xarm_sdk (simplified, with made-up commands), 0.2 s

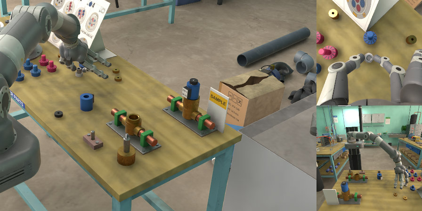R 741 577 39, 40 30 -87, 60 -80 0, 24, tips 0 -25 176, 30 123 159, 0 22 178, -30 123 159. Camera -273 -842 932, 62 58 -52, 71 -70 7
arm.set_servo_cartesian([740.9, 576.8, 39.3, -179.9, -30.0, 36.7])
arm.set_gripper_position(133)
arm.move_thumb(0.0, -25.1, 175.8)
arm.move_index(30.3, 122.6, 159.0)
arm.move_middle(0.0, 22.1, 178.0)
arm.move_ring(-30.3, 122.5, 159.0)

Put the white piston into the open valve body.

arm.set_servo_cartesian([741.0, 577.1, 38.0, -179.9, -30.0, 37.2])
arm.set_gripper_position(86)
arm.move_thumb(0.0, -20.1, 175.8)
arm.move_index(30.3, 124.7, 157.0)
arm.move_middle(0.0, 17.1, 178.0)
arm.move_ring(-30.3, 124.7, 157.0)
